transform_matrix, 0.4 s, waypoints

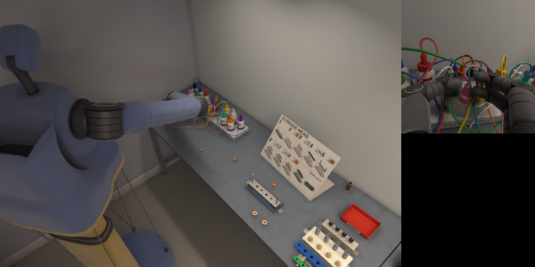R 941 -378 132, 61 -77 -21, -76 -64 12, 19, tips 0 -23 158, 15 19 160, -15 19 159. Base. Camera -585 -845 1402, 67 24 -70, 23 -97 -10
matrix: 0.224 -0.763 0.606 0.941 -0.087 -0.635 -0.768 -0.378 0.971 0.119 -0.208 0.132; gripper: 0.019; thumb: 0.000 -0.023 0.158; index: 0.015 0.019 0.160; middle: -0.015 0.019 0.159
base: 0.000 0.000 0.000

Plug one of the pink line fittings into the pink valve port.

matrix: 0.224 -0.763 0.606 0.942 -0.090 -0.636 -0.767 -0.377 0.970 0.117 -0.211 0.136; gripper: 0.022; thumb: 0.000 -0.023 0.159; index: 0.015 0.020 0.160; middle: -0.015 0.023 0.161
